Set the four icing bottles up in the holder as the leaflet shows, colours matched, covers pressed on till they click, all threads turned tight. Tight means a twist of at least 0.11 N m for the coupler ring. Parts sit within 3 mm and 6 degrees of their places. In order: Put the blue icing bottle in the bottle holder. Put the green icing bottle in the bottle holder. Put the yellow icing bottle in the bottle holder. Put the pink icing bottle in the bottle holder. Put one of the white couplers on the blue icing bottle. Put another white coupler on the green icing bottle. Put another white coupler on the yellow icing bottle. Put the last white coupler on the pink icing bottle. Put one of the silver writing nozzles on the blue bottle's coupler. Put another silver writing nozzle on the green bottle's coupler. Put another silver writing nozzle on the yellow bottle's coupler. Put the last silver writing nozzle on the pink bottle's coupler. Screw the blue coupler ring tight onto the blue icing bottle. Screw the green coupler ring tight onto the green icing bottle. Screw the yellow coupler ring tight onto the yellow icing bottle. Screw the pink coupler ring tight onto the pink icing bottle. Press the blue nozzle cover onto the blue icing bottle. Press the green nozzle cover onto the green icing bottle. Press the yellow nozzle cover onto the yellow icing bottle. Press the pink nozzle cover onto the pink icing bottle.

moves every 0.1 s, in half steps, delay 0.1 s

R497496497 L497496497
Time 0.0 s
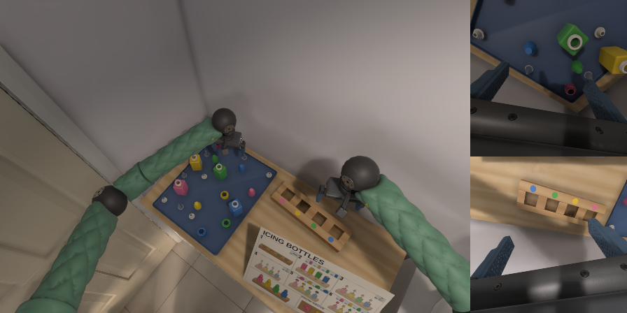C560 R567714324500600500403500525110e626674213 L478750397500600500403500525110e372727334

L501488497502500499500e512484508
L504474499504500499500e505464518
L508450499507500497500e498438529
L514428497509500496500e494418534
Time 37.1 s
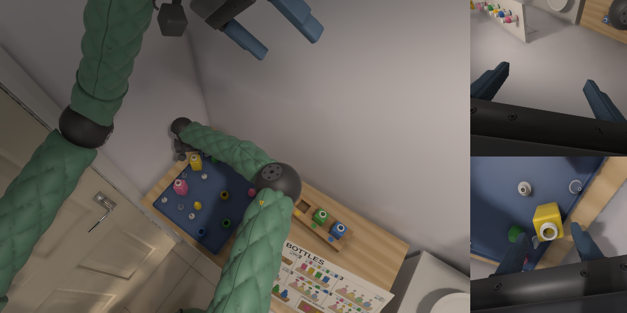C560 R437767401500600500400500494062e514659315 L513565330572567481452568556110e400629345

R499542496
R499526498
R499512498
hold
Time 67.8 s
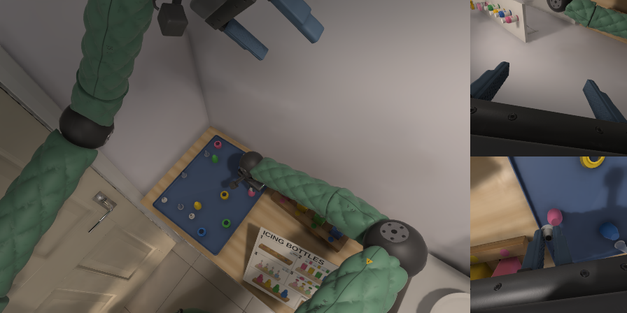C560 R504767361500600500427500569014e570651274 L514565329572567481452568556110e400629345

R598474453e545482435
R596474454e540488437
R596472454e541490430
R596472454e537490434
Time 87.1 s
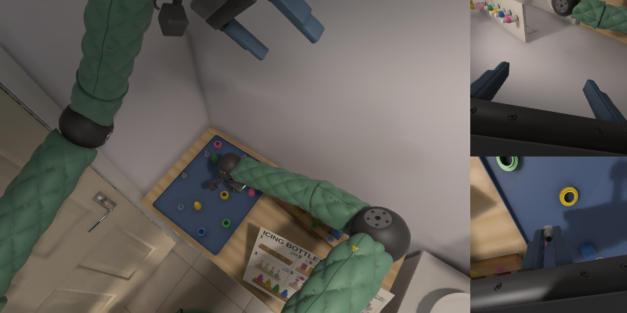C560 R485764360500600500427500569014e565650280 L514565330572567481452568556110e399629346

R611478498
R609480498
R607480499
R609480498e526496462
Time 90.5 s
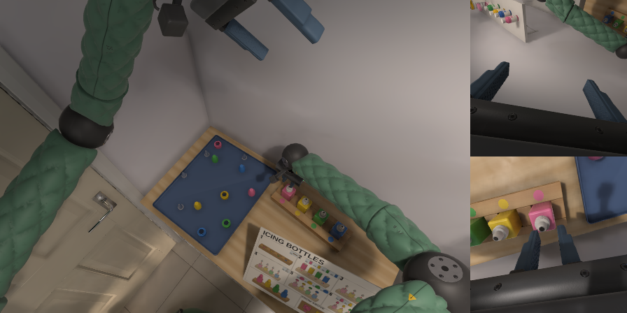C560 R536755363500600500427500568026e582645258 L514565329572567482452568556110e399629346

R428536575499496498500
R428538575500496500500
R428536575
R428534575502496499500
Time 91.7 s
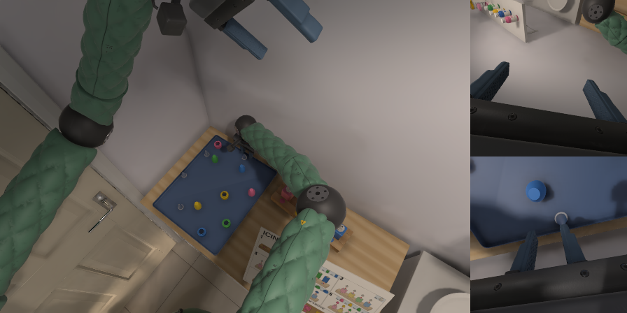C560 R495776408500600499422500563034e537664301 L513565330572567481452568556110e400628346

R490500508
hold
hold
hold
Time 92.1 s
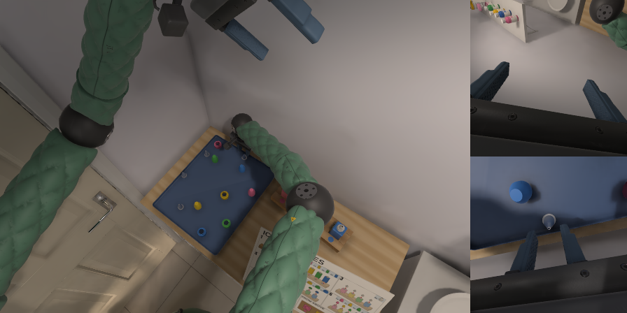C560 R493777412500600500422500562034e533665304 L514565329572567481452568556110e400628345

R497512499
R497528499
R497544497
R499544498
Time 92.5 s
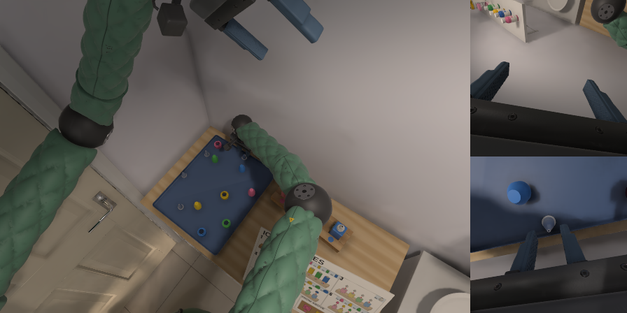C560 R493781412500600500421500562034e532668304 L513565330572567481452568556110e399628346

R499538496
R499524498
hold
R497500497
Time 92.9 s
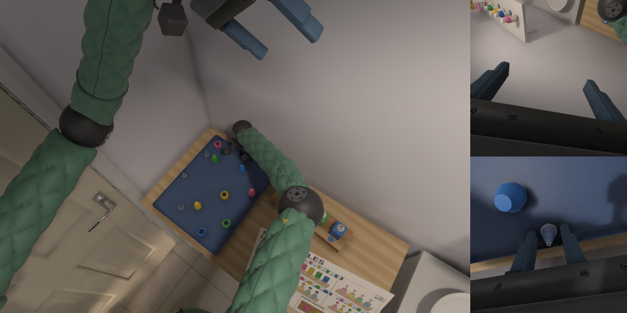C560 R493789412500600500422500562034e529673304 L513565330572567481452568556110e400628346

hold
R497496499500500500466
hold
hold
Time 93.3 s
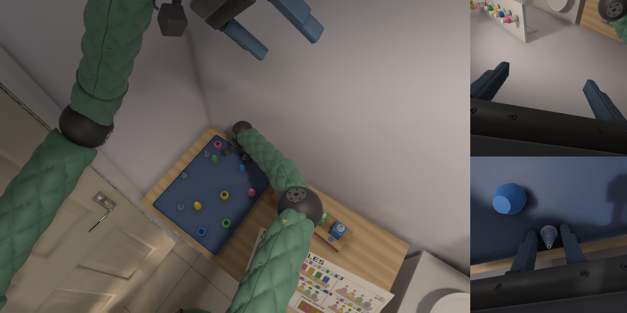C560 R493790412500600500422500562034e529674304 L513565329572567481452568556110e400628346

hold
hold
R499496496
hold
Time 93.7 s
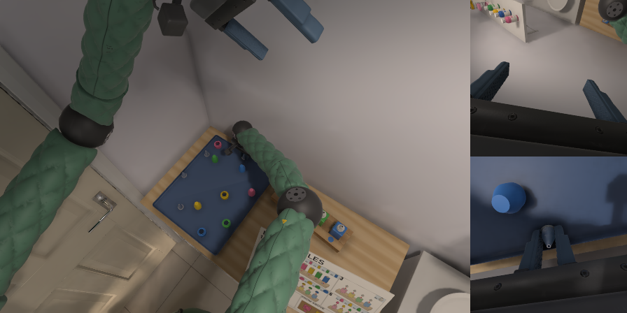C560 R493790412500600500422500562019e528674304 L513565330572567481452568556110e400628346

R497494497
R497488499
R497472499
R499454498
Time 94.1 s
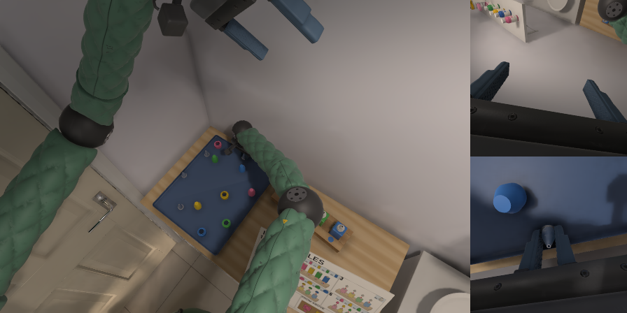C560 R493788412500600500422500562019e529672304 L513565330572567481452568556110e400628346

R499426496
R502402493
R514392482e528446495
R528400468
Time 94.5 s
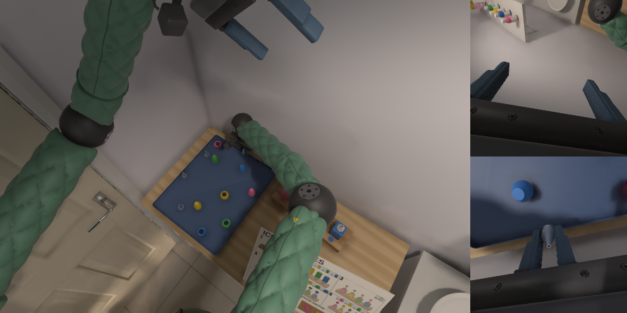C560 R493773411500600501422500562019e535665303 L513565330572567481452568556110e400628346

R546426448
R563448430500502500500
R574472420498504501500
R576484419
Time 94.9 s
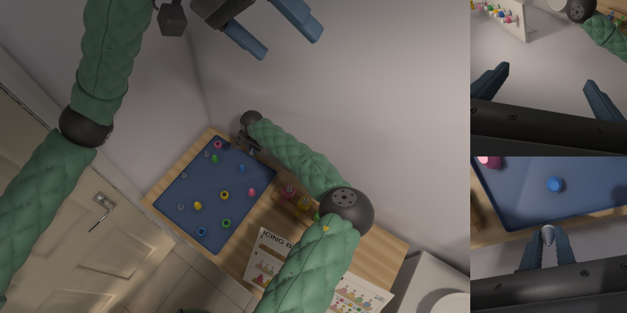C560 R504760400500600501422499563019e550653294 L513565329572567481452568556110e400628346

R578492418
R572492420499502498500e554492445
R571492419499504498500
R573490418
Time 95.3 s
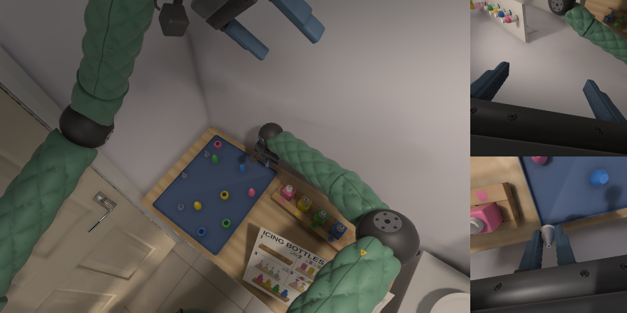C560 R520758383500600501423500564019e566648279 L514565330572567481452568556110e399629346

R575492417
R574492420500502500500
R576492419
R574492420498502501500e540498431
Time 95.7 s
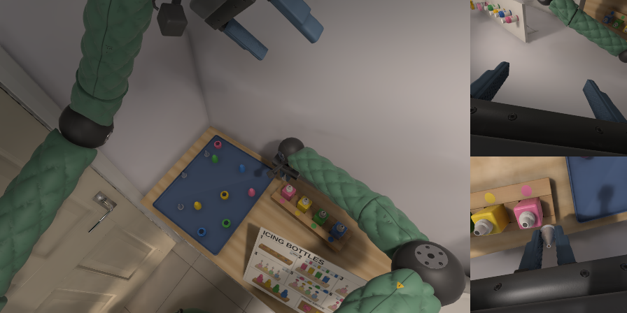C560 R536757366500600501424500565019e579646262 L513565329572567481452568556110e399629346

R574492420498504501500e536496432
R573492418e534498429
R571492418e531500430
R573490418499502498500
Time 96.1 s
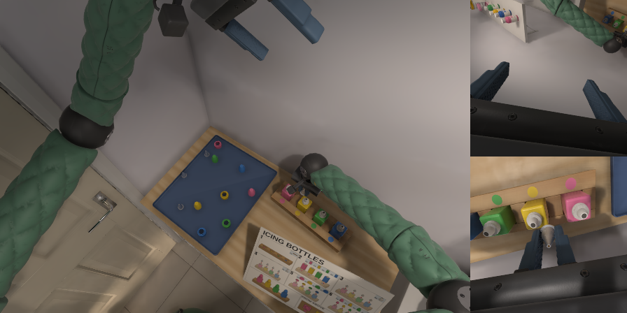C560 R552756350500600500425500567019e589644244 L514565330572567481452568556110e399629346

R574492420
R576492419500502500500
R574492420500504500500
R570494421
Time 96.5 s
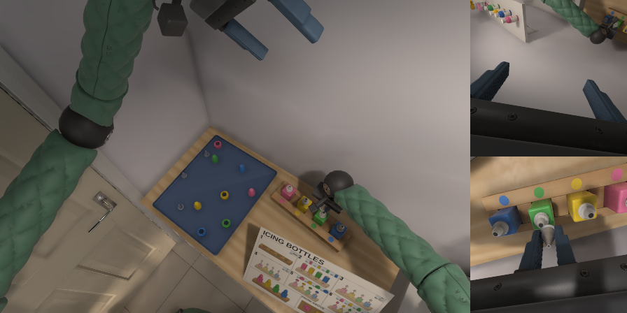C560 R569755333500600500426500568019e596642224 L513565329572567481452568556110e399629346

R561500431e510500449
R550506442
R533510464
R517514478
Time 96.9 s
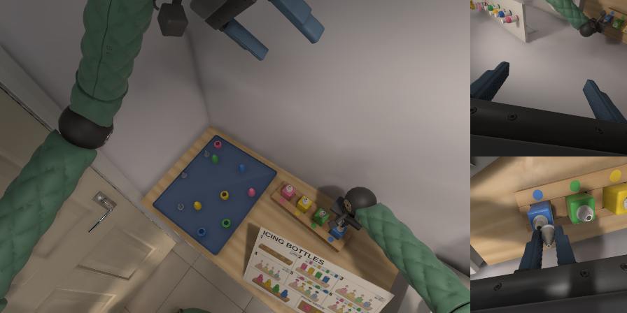C560 R581756320500600500427500568019e599642209 L513565329572567481452568556110e399629346

R505506492
hold
R497496497
hold
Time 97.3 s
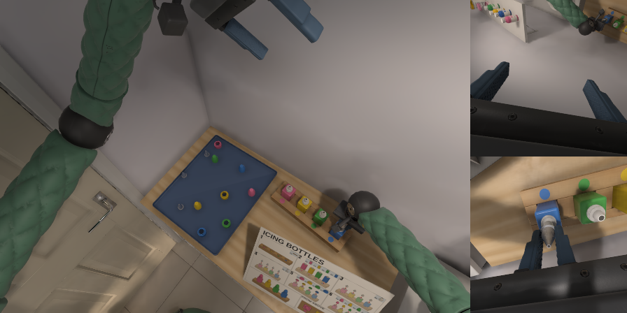C560 R583758318500600500427500568019e599643207 L513565330572567481452568556110e399629346

R497498497
R497506499
R497514499
R497518499
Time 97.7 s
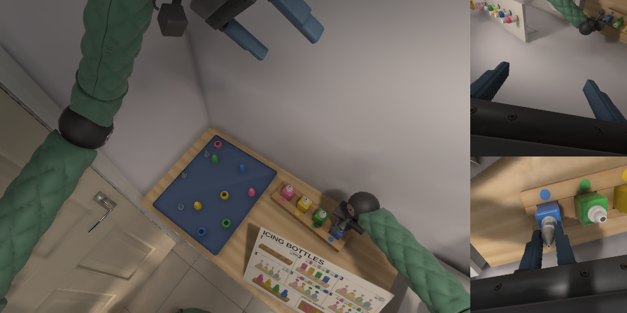C560 R583759318500600500427500568019e599643207 L513565329572567481452568556110e399629346

R497518499
R497518499
R499514496500502500511
R499506496
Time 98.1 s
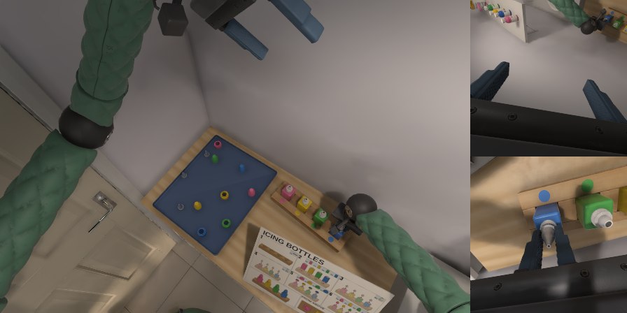C560 R583764318500600500427500568019e599644209 L513565330572567481452568556110e399629346

hold
hold
hold
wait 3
R497476499
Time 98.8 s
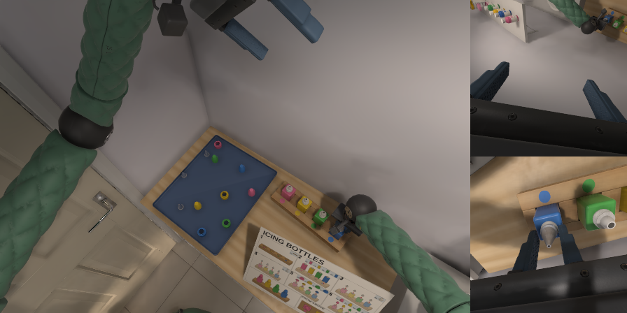C560 R583765318500600500428500569030e599645209 L513565330572567481452568556110e399629346

R496452500
R489422504
R475412512e500478511
R445438534500498500500e494484545
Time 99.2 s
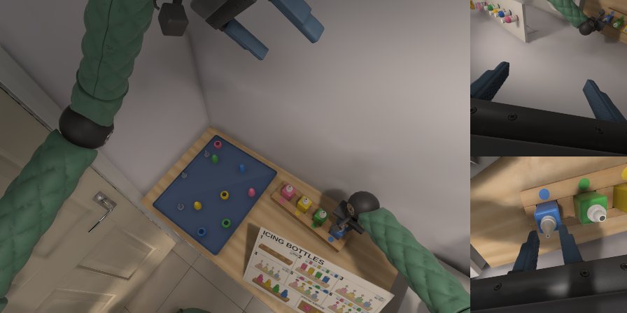C560 R582757319500600500428500569030e599643206 L514565330572567481452568556110e399629346

R419478555500498500504e487496587
R404508567498498501500
R405514569
R406516567500498500500
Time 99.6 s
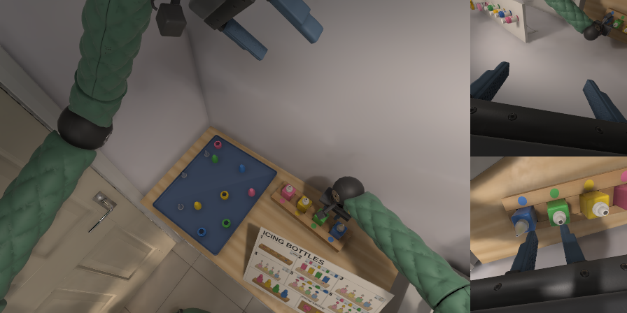C560 R568750329500600500427500568034e597640218 L513565329572567481452568556110e399629346

R407514564e468514605
R404512563502498499500e461512614
R403512564500498500500
R404514563500498500500
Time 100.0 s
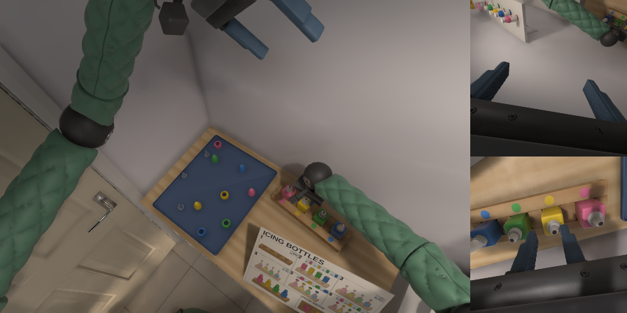C560 R549754343500600500426500567034e592642237 L514565330572567481452568556110e399629346

R406512567
R404516568500498500500
R408516566e439524601
R405514565502496499500e435522598
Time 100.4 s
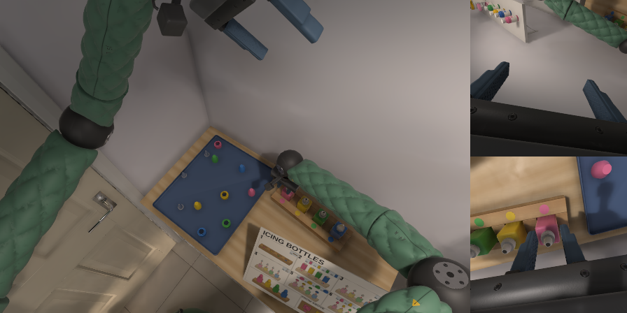C560 R530758357500600499425500567034e582645257 L513565330572567481452568556110e399629346

R405514565e430526596
R405514565
R404512568
R407516564500498500500
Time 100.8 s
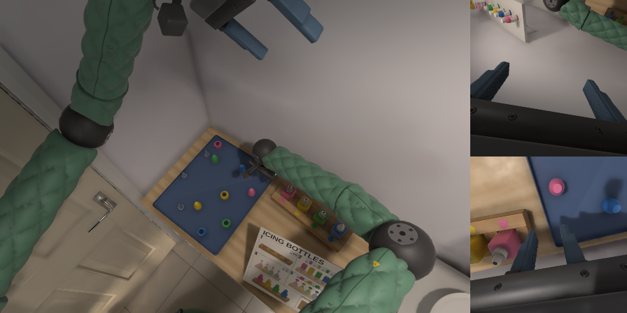C560 R510761372500600500424500565034e570648275 L513565330572567481452568556110e399629346

R405516565
R405512565e409532581
R407514564502498499500
R404514568
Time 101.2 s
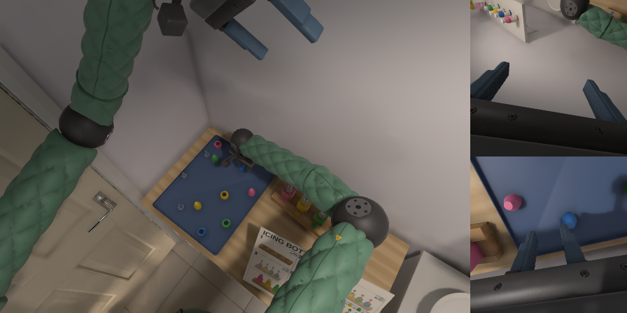C560 R491765386500600499424501565034e554654291 L513565330572567481452568556110e399629346

R407514564502498499500
R405514565
R407514564
R405514565501498502500
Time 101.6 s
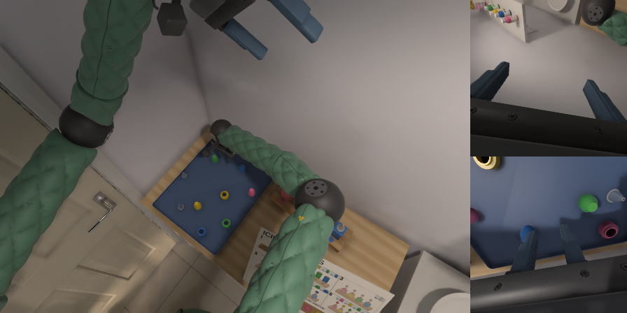C560 R469770402500600500423501564034e530661307 L513565330572567481452568556110e400628345

R411516563502496499500
R420520553
R435520543
R457520528
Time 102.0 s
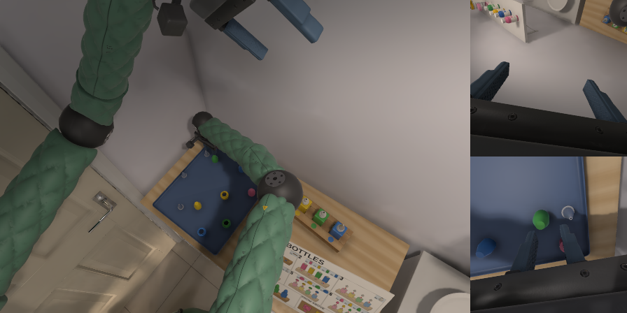C560 R453773414500600500422501562034e514666313 L513565330572567481452568556110e400628345

R478518515
R493508505
hold
hold
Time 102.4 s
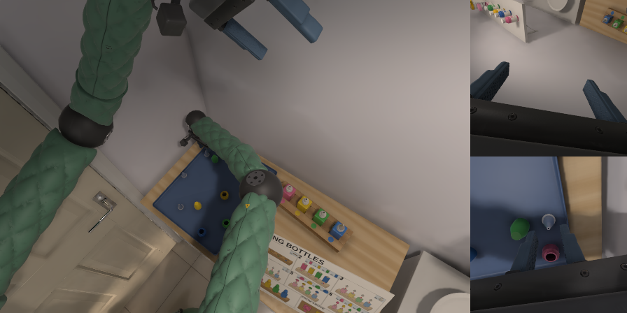C560 R447778418500600500422500562034e504670316 L513565330572567481452568556110e400628345

hold
R497512499500500500500
R497528499
R497544497
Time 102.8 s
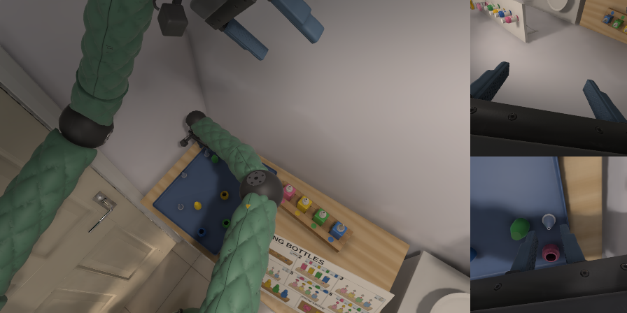C560 R447780418500600500422500562034e503672316 L513565329572567481452568556110e400628345

R500544500
R499538498
R499526496
R499510496
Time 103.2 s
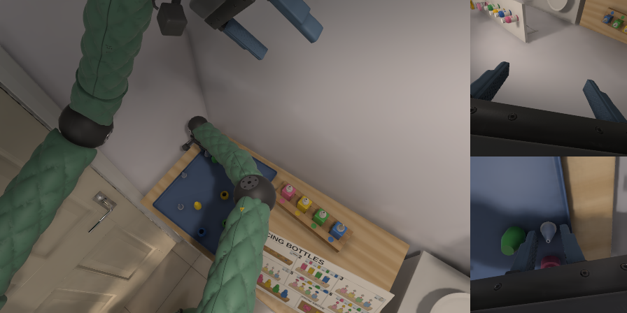C560 R447788418500600500422500562034e500677315 L513565330572567481452568556110e400628345

hold
hold
R499496498500500500466
hold
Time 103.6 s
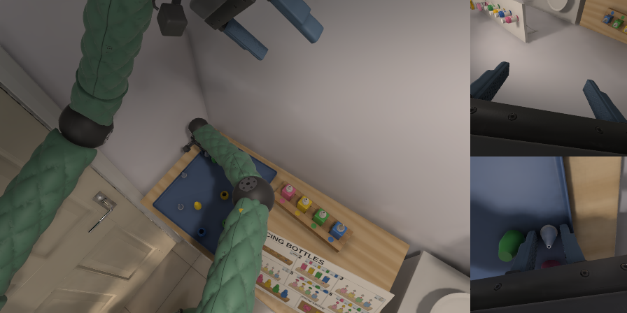C560 R447790418500600500422500562034e499678315 L513565329572567481452568556110e400628345

hold
R497496497
R497494497
R497492497
R499480496
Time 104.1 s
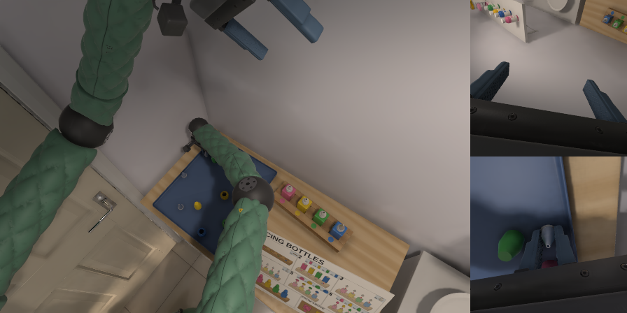C560 R447790418500600500422500562018e499678315 L513565330572567481452568556110e400628345

R499464498
R503438497e497476508
R505414492e514458508
R526410479
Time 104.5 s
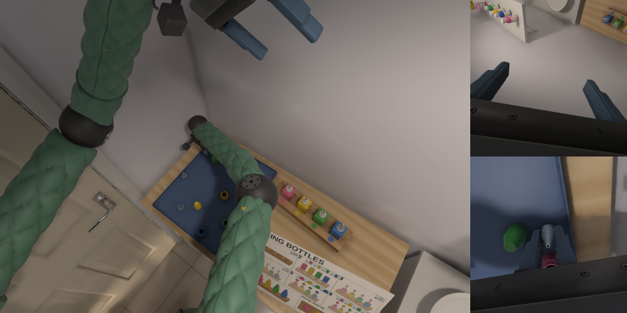C560 R448784418500600500422500562018e502674315 L513565330572567481452568556110e400628345

R554434457
R580458441500502500500
R590474435
R594480433498502501500
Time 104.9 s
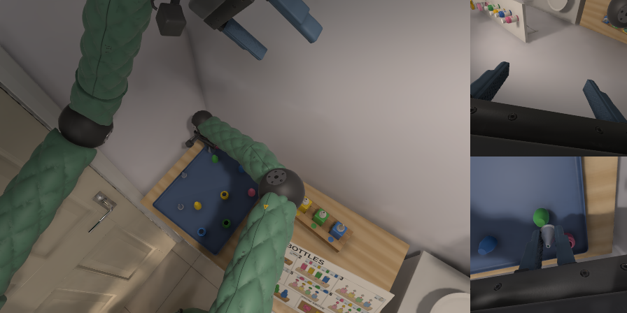C560 R457770411500600501422500562018e520662311 L513565330572567481452568556110e400628345

R590484433498502501500
R588482434
R588482434499502498500e572488453
R588482434497504499500e568486450
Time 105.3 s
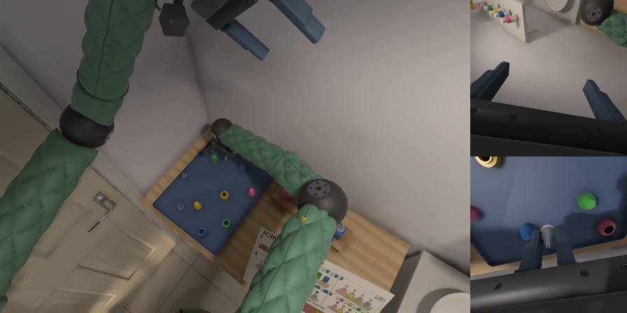C560 R477766397500600501423499563018e541657300 L514565330572567481452568556110e400628345

R588480434e567490446
R590482433e565492442
R590482433500502500500
R590482433
